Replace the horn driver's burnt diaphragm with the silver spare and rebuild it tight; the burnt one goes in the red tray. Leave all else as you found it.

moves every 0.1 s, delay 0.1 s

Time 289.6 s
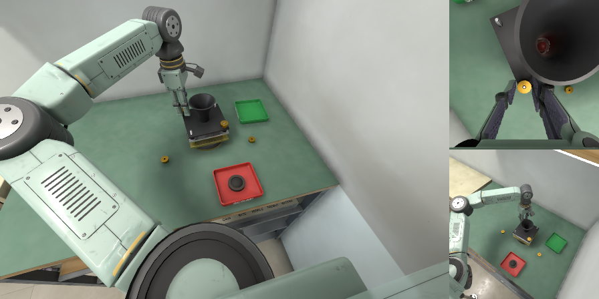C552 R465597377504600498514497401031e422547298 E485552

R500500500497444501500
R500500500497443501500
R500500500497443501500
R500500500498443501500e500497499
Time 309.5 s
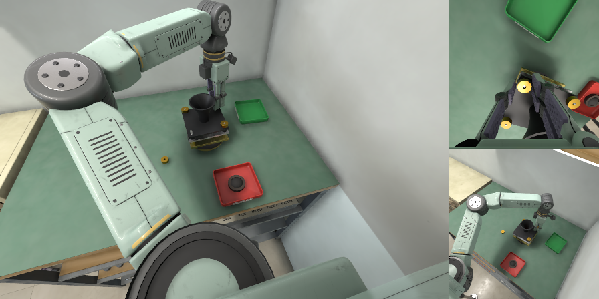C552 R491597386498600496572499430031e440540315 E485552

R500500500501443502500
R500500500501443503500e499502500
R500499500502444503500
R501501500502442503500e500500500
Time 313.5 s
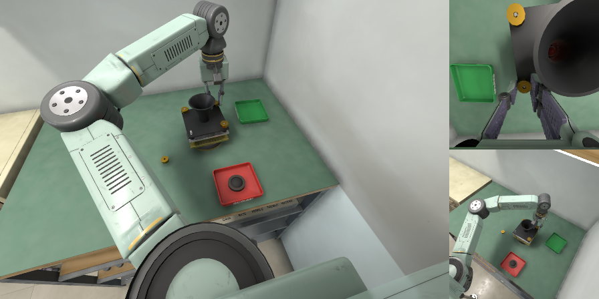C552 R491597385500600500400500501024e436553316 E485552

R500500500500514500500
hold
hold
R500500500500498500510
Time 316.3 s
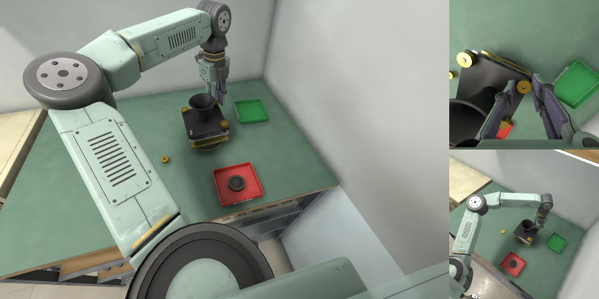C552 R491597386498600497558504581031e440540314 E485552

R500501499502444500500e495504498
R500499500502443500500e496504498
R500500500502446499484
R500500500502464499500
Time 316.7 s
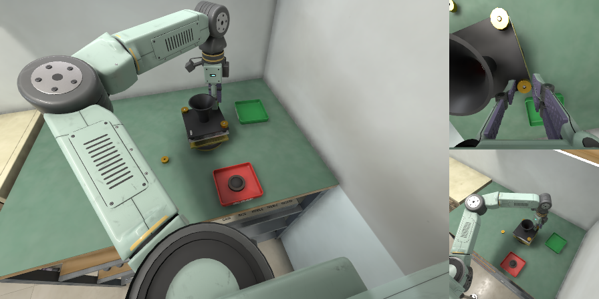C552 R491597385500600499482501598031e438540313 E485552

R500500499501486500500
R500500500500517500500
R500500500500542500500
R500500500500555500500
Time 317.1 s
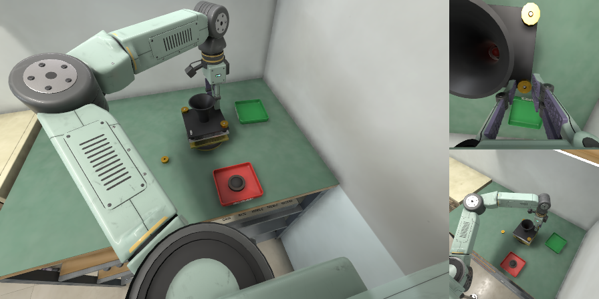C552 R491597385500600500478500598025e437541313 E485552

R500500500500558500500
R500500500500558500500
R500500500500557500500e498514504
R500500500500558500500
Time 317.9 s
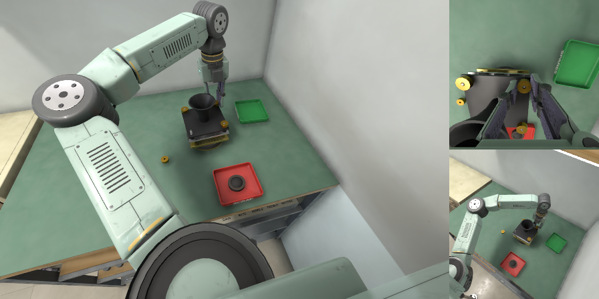C552 R491597385500600500599500514024e436550315 E485552

R500500500500558500500
R500500500501558500500
R500500500501557500500e500498500
R500500500500558500500
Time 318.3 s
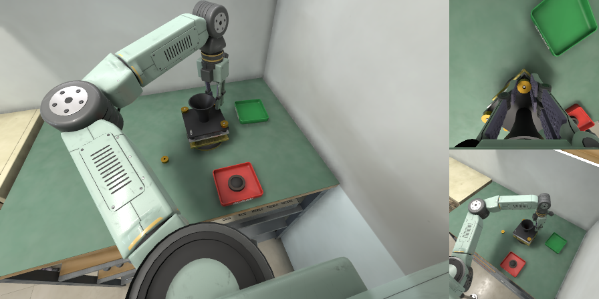C552 R491597386500600500578500438024e436552316 E485552

R500500500500559501500
R500500500500557501500
R500500500500557500500e500501500
R500500500500557500500e500493498
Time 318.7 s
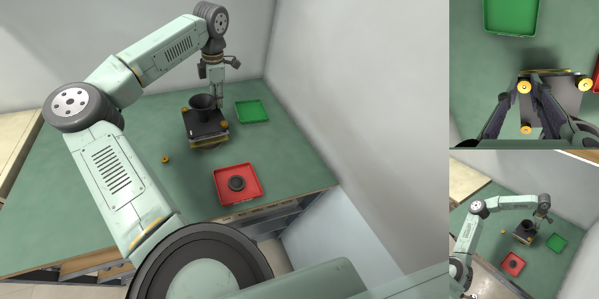C552 R491597386500600500506500400024e436554316 E485552

R500500500500557500500
R500500500500558500500
R500500500500557500500
R500500500500557500500e500497499
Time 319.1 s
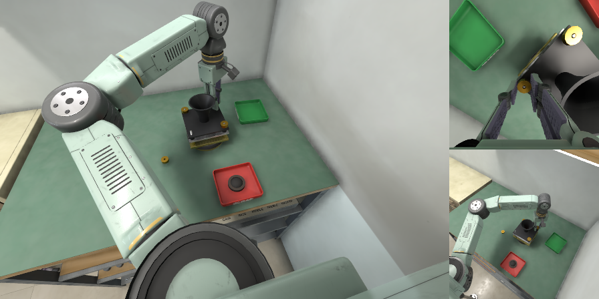C552 R491597386500600500431500427024e436554316 E485552

R500500500500558500500e500491497
R500500500500557500500
R500500500500554500500
R500500500500534500500
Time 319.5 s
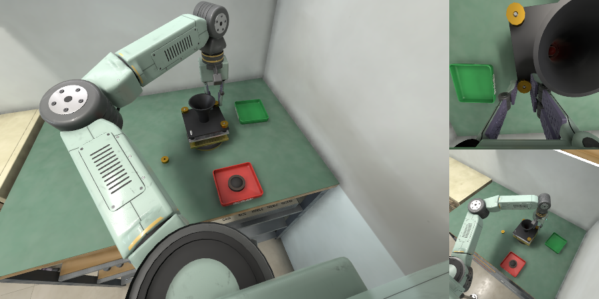C552 R491597385500600500400500501024e436553316 E485552

R500500500500514500500
hold
hold
R500500500500498500510
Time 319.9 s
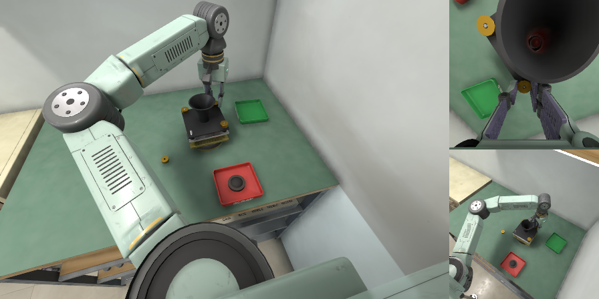C552 R491597385500600500402500522024e436553316 E485552

R500500500500492500507
R500500500500474501500
R500499500499455501500
R500500500498445501500
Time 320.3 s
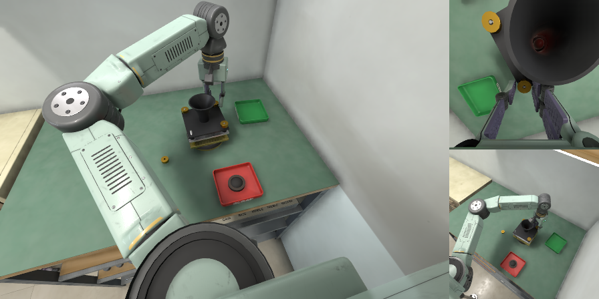C552 R491597385499600500400499497031e436552316 E485552

R500500501498444502500
R500500501499443503500
R501499500500444503500
R500500500500443503500
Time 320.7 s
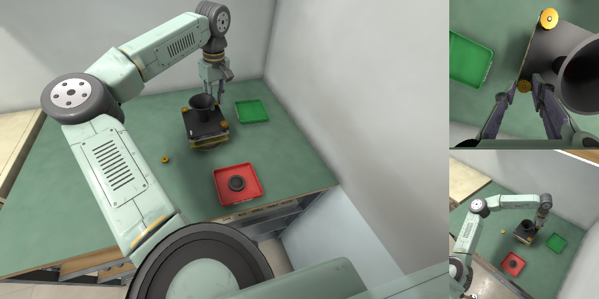C552 R491597386498600496433496426031e438548316 E485552

R500500500501443502500
R500500500501444502500
R500500500501443502500
R500500500501444503500
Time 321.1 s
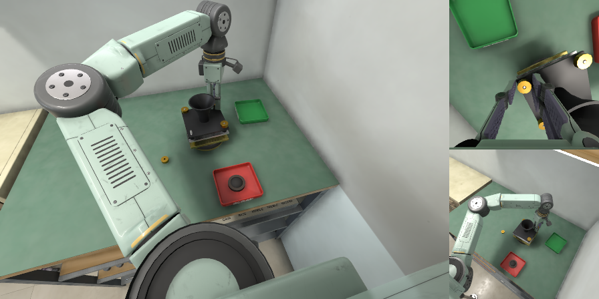C552 R491597386498600496498496400031e439544316 E485552

R500500500502444503500
R500500500502444503500
R500500500502443502500e500498499
R500500500501443502500
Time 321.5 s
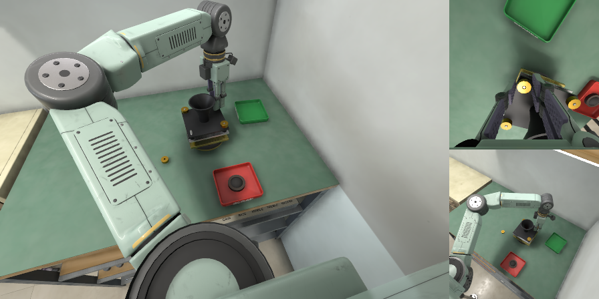C552 R491597386497600496571499429031e441540315 E485552

R500500500501443502500e499502500
R500499500501444503500e499502500
R500500500502444502500
R499501500502443502500e499502501
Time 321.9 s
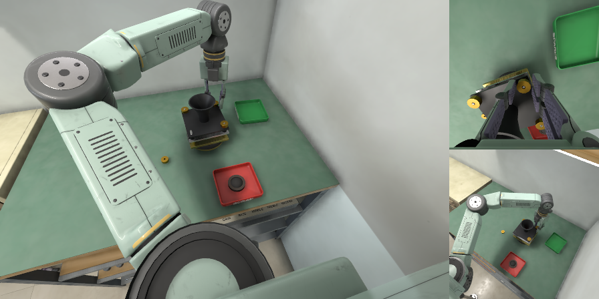C552 R491597386498600495599503512031e440540315 E485552

R499500499501443502500
R500500500501444502500e499500499
R500499500502444502500e497503499
R501500500503443501500
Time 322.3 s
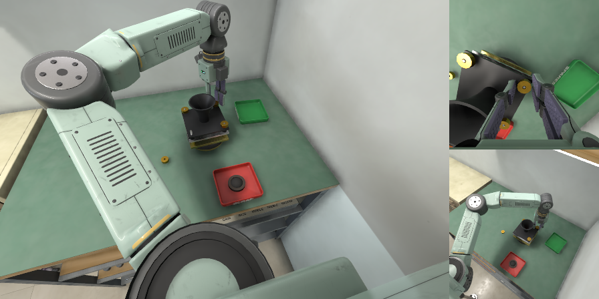C552 R491597386498600496559504580031e440540314 E485552

R500501500503442500500e495502496
R500500500503442500500e495502496
R500500499502447499484
R500499499501464499500
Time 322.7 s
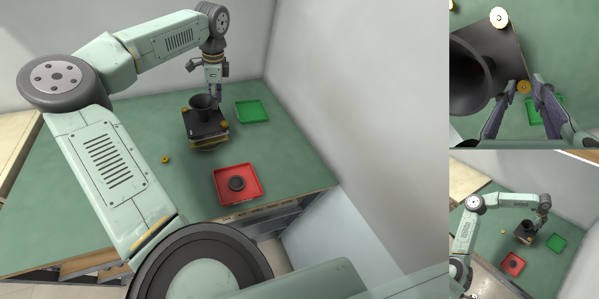C552 R491597386500600500482500598031e438540313 E485552

R500499499501486500500
R500500500500517500500
R500500500500543500500
R500500500500556500500e496517505
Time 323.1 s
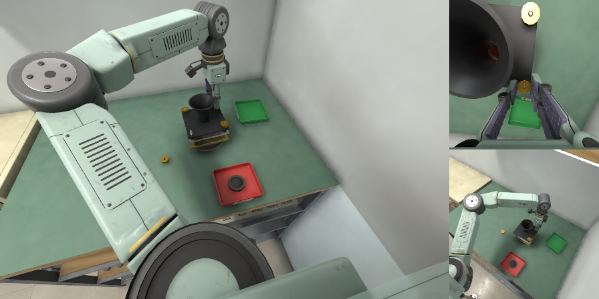C552 R491597385500600500478500598024e437541312 E485552

R500500500500557500500
R500500500500558500500
R500500500500557500500
R500500500500558500500
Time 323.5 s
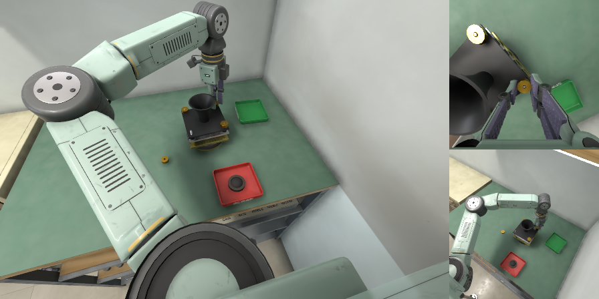C552 R491597385500600500548500588024e436545314 E485552

R500500500500557500500
R500500500500557500500
R500500500500558500500
R500500500500558500500
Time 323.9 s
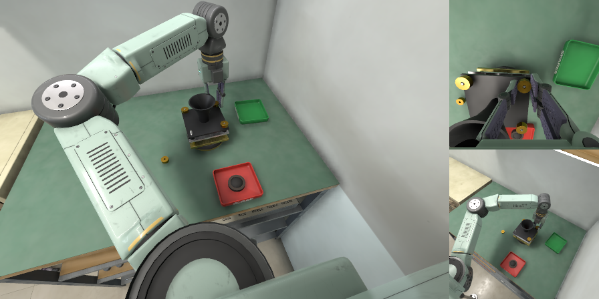C552 R491597385500600500597500525024e436549315 E485552

R500500501500557500500
R500500501501557500500
R500500501501558500500e500500500
R500500500501558500500e500496499
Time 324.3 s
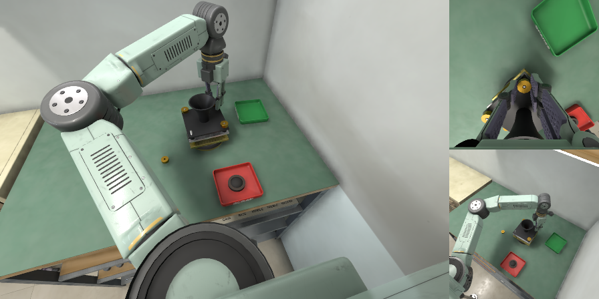C552 R491597386500600500578500437024e436553316 E485552

R500500500500558500500
R500500500500558501500
R500500500501557500500
R501500500500557500500e500494498
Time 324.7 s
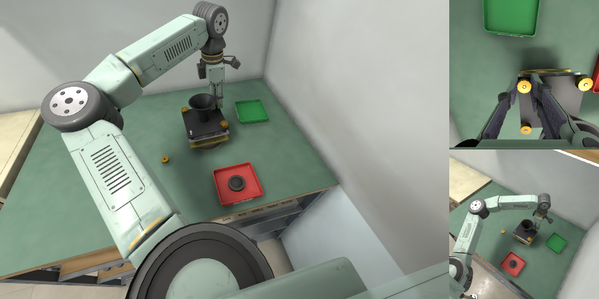C552 R491597386500600500506500400024e436554316 E485552

R500500500500557500500
R500500500500557500500
R500500500500557500500
R501500500500558500500e500502500
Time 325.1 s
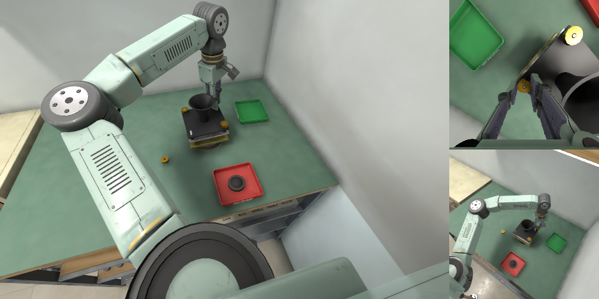C552 R491597386500600500431500427024e436554316 E485552

R500500500500557500500e500491497
R500500500501558500500
R500500500501554500500
R500500500500534500500
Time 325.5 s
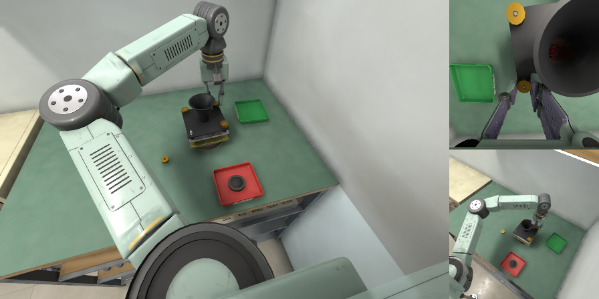C552 R491597386500600500400500501024e436553316 E485552

R500500500500514500500
hold
hold
R500500500500498500510
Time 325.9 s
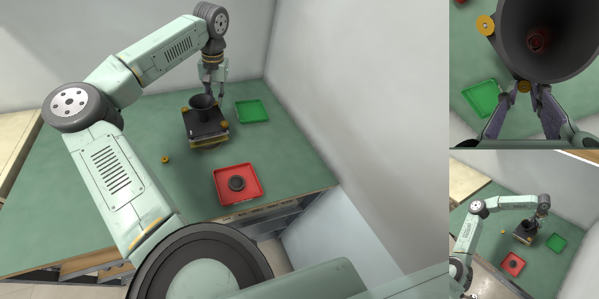C552 R491597385500600500402500522024e436553316 E485552

R500500500500492500507
R500500500499474501500
R500500500498455501500
R500500500498446502500
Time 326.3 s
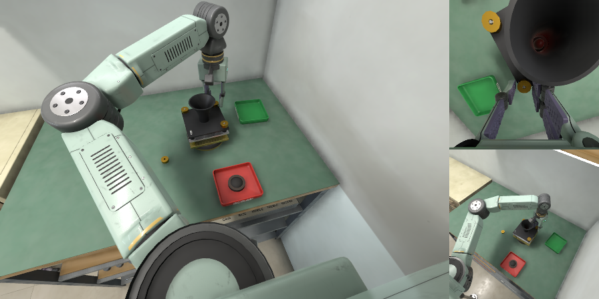C552 R491597385499600499400499496031e437551316 E485552

R500500500499445502500
R500500501499444502500
R500500501500443503500
R500500500500443503500
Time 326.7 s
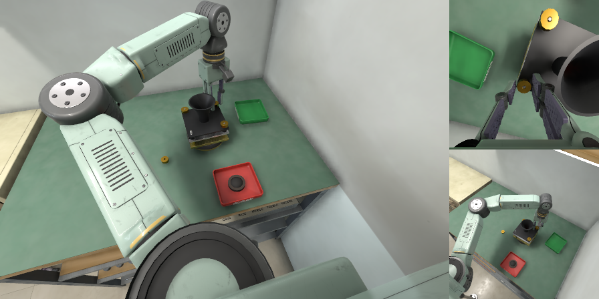C552 R491597386498600496433496426031e438548316 E485552

R501500500501443503500
R500500500501444502500
R500500500501443502500
R499500500501443502500
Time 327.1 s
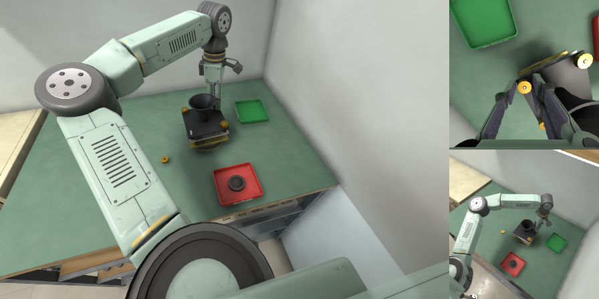C552 R491597386498600495507496400031e440543316 E485552

R500499500502443503500
R500500500502443503500e501492497
R500500500502443502500e500498499
R499501500501442502500
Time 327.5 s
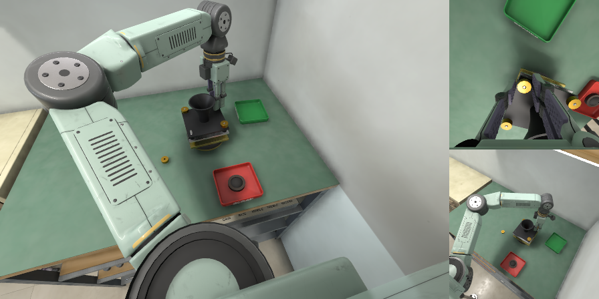C552 R491597386497600496578499437031e440540315 E485552

R500500500501444502500e499502500
R501499500501444502500e499502501
R500500500501444502500
R499500500501443503500e500500500
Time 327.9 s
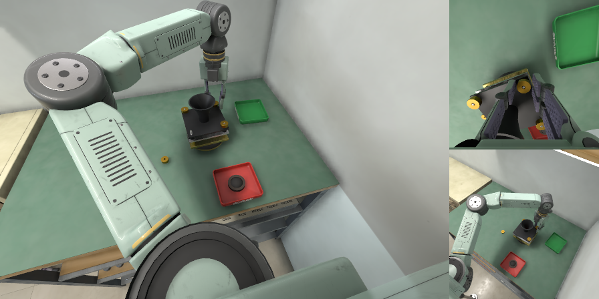C552 R491597386498600496599502513031e440539314 E485552

R501500499501444503500
R501500500502444502500e498504500
R500500500503444501500e496503498
R499500500503444500500e496499496
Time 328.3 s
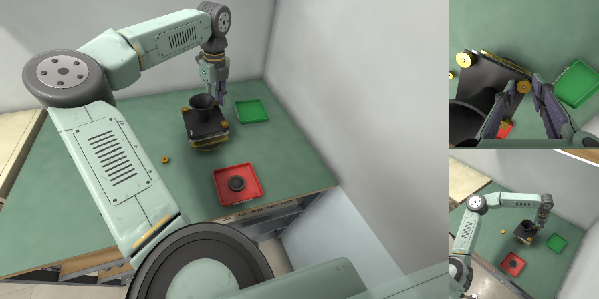C552 R491597386498600496559504581031e439540314 E485552

R499500500503444500500e495503497
R500500499502443500500e495503497
R500501499502446500484
R500499499501463500500
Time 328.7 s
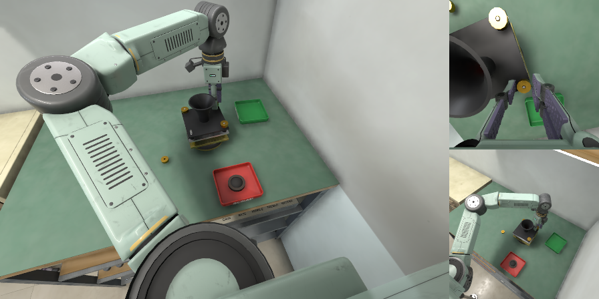C552 R491597385500600499482501598031e438540312 E485552

hold
R500500500500516500500
R500500500500541500500
R500500500500553500500
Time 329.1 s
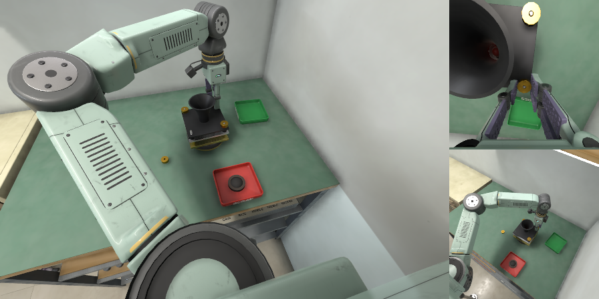C552 R491597385500600500478500597024e438540312 E485552

R500500500500554500500
R500500500500554500500
R500500500500555500500
R500500500500556500500e498515505
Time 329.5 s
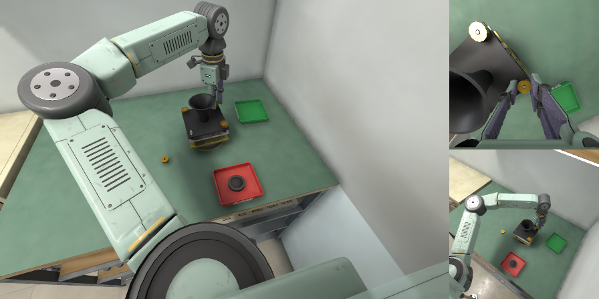C552 R491597385500600500552500585024e436545313 E485552

R500500500500555500500
R500500500500554500500
R500500500500554500500
R500500500500555500500
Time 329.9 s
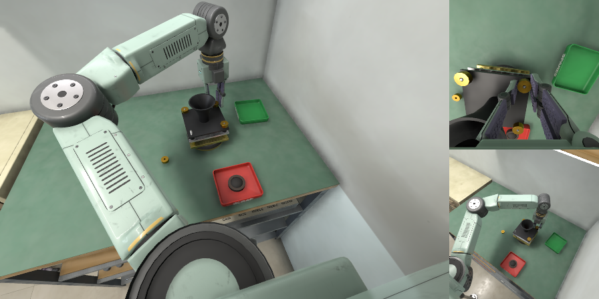C552 R491597385500600500597500523024e436550315 E485552

R500500500500555500500
R500500500500555500500
R500500500500555501500
R500500500500555501500
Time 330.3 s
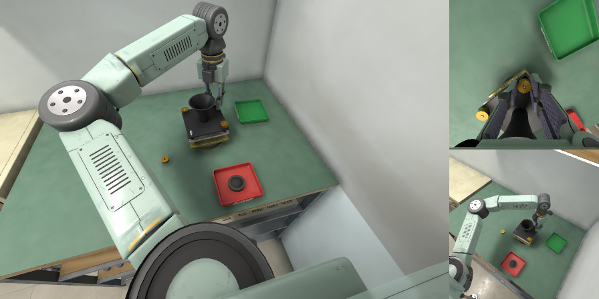C552 R491597386500600500585500448024e436553316 E485552

R500500500500555500500e501494499
R500500500500556500500
R500500500500555500500
R500500500500554500500
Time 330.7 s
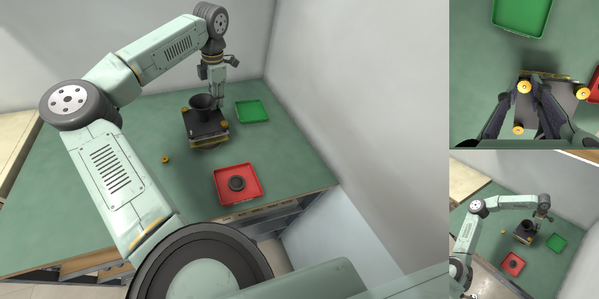C552 R491597386500600500523500403024e436553316 E485552

R500500500500554500500
R500500500500554500500e500494498
R500500500500554500500
R500500500501556500500
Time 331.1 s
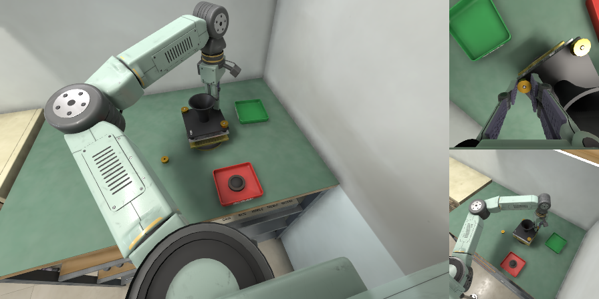C552 R491597386500600500449500414024e436552316 E485552

R500500500501556500500
R500500500500556500500e500503501
R500500500500552500500e500492498
R500500500500533500500
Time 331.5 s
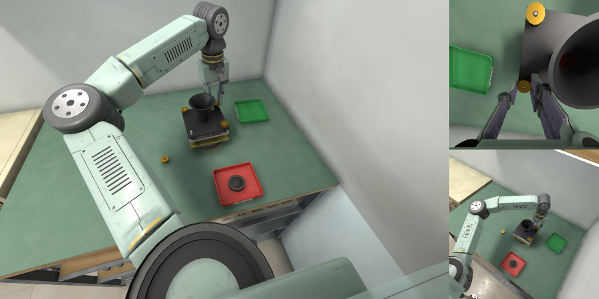C552 R491597385500600500403500476025e436553316 E485552

hold
R500500501500504500500
hold
hold
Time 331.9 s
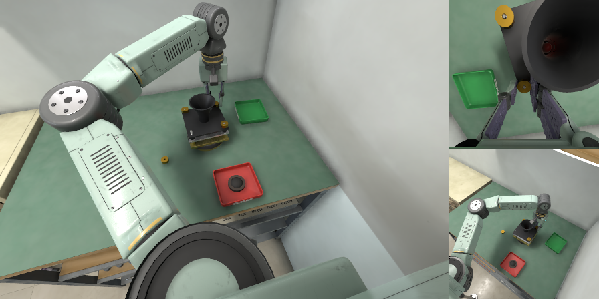C552 R491597385500600500400500496024e436552316 E485552

R500500500500514500500
R500500500500526500500
R500500500500522500500
hold
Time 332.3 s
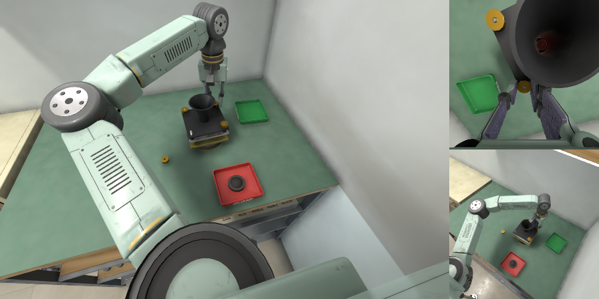C552 R491597385500600500401500513025e436553316 E485552

hold
hold
R500500500500501500510
R500500500500501500509
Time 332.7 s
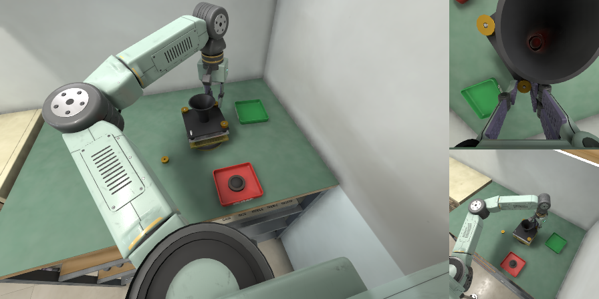C552 R491597385500600500402500521024e436553316 E485552

hold
hold
R500498500499500501500
R500495500498500502500
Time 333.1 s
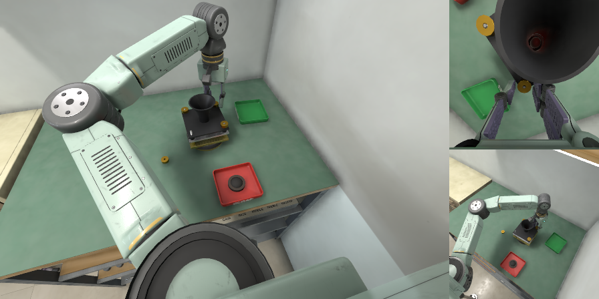C552 R491597385500600499402500522033e436553316 E485552

R501488501496500502500
R502481502496500502500
R501471502497492502505
R499459500500477502500
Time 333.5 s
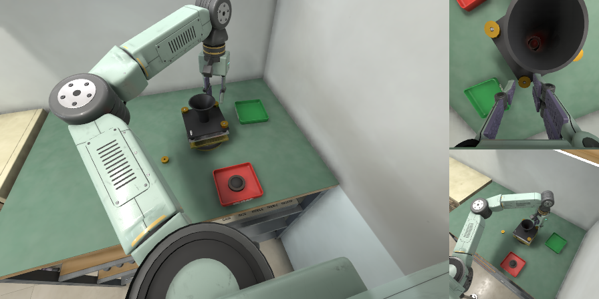C552 R491590386497600494402498518035e441549318 E485552

R493453493501465502500
R485458483502460502500
R475471474502457502500
R469487467502456501500e471482461
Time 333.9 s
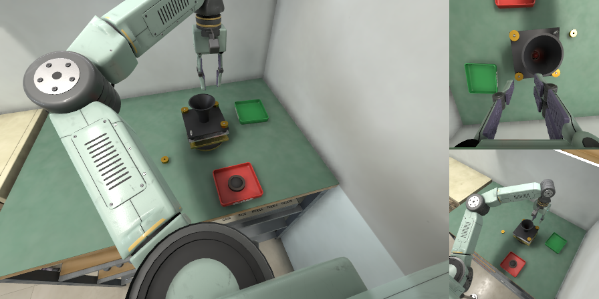C552 R486573380497600496407496465038e438538312 E485552

R465500463502455501500
R464508463501456501500
R464511462501456501500
R464511462501456501500
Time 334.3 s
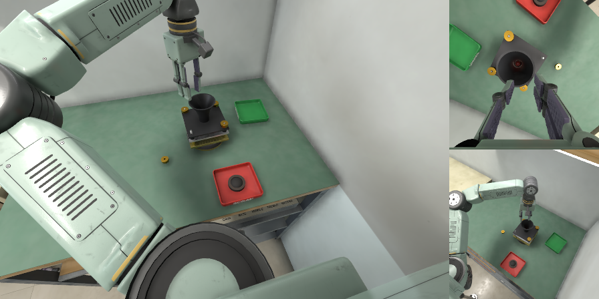C552 R471574365498600497447497416038e425533292 E485552

R465511462501457500500
R464513463501456500500e476508452
R466518464501456500500e479511454
R470524468501457500500
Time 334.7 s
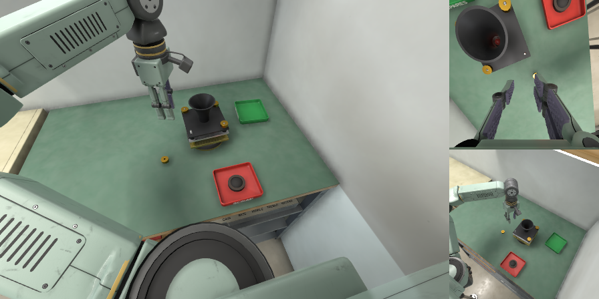C552 R457580349499600499506499400038e415535272 E485552

R475533474500457500500e486514464
R482542481500456500500e486522475
R490548490501457499500
R496547496501459500500
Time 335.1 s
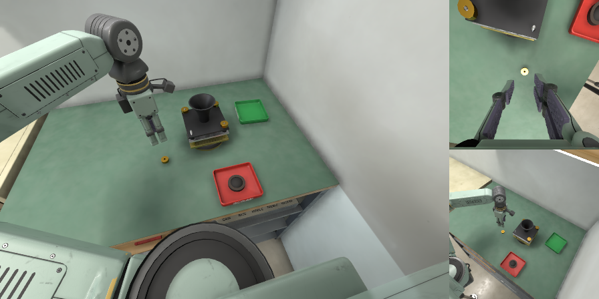C552 R449597341500600500563500423038e410541260 E485552

R499538499500470500500
R500528500500485500500
R500517500
R500510500
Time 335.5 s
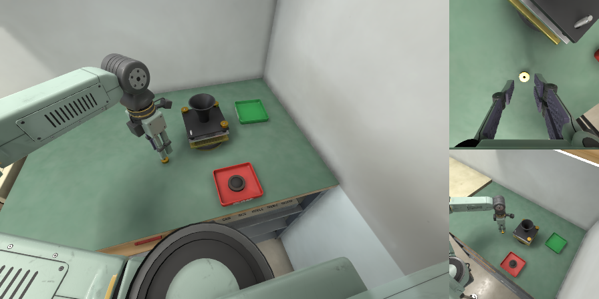C552 R448609341500600500582500443038e409544259 E485552

R500505500
hold
R500501500
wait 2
R500513499
